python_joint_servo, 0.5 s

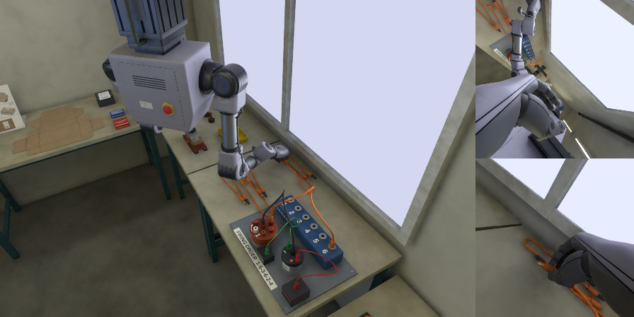R joints -12 -1 74 -54 -21 71, 431 -292 869, 25 -4 -97, 88 -41 25, 8, tips 14 41 124, 22 64 126, 5 63 125, -12 43 55, -28 40 51. L joints 14 4 119 -66 99 -51, 288 59 1468, -34 -64 69, 17 68 71, 30, tips 15 -25 124, 22 -69 125, 5 -69 125, -11 -40 66, -27 -37 59. Torso joints 759. Base. Camera -844 -647 1983, 70 33 -64, 38 -92 -6
right.servo_j([-0.201, -0.011, 1.284, -0.951, -0.359, 1.231])
right.gripper.move(0.008)
right.move_thumb(0.014, 0.041, 0.124)
right.move_index(0.022, 0.064, 0.126)
right.move_middle(0.005, 0.063, 0.125)
right.move_ring(-0.012, 0.043, 0.055)
right.move_little(-0.028, 0.040, 0.051)
left.servo_j([0.243, 0.069, 2.082, -1.156, 1.732, -0.897])
left.gripper.move(0.030)
left.move_thumb(0.015, -0.025, 0.124)
left.move_index(0.022, -0.069, 0.125)
left.move_middle(0.005, -0.069, 0.125)
left.move_ring(-0.011, -0.040, 0.066)
left.move_little(-0.027, -0.037, 0.059)
torso.move(0.759)
base.move(0.000, 0.000, 0.000)

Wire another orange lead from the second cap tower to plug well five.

right.servo_j([-0.273, 0.115, 1.279, -1.190, -0.004, 1.354])
right.gripper.move(0.000)
right.move_thumb(0.018, 0.067, 0.112)
right.move_index(0.021, 0.049, 0.121)
right.move_middle(0.005, 0.050, 0.120)
right.move_ring(-0.012, 0.042, 0.056)
right.move_little(-0.027, 0.039, 0.051)
left.servo_j([-0.014, 0.103, 1.997, -1.179, 1.819, -0.879])
left.move_index(0.023, -0.069, 0.125)
left.move_ring(-0.012, -0.040, 0.066)
